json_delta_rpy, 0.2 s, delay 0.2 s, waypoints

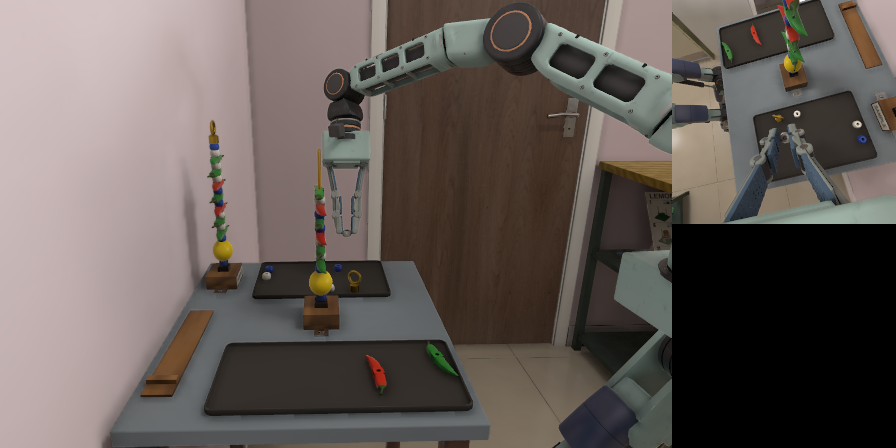R 478 -382 886, 4 42 -91, 100 -8 1, 16. Camera 598 501 1170, -10 -95 -30, -99 11 0

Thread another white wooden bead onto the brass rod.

{"arm": {"position": {"x": 18.5, "y": 44.2, "z": 85.7}, "rotation": {"roll": 0.1, "pitch": 0.1, "yaw": 0.0}, "grip": 0.08}}
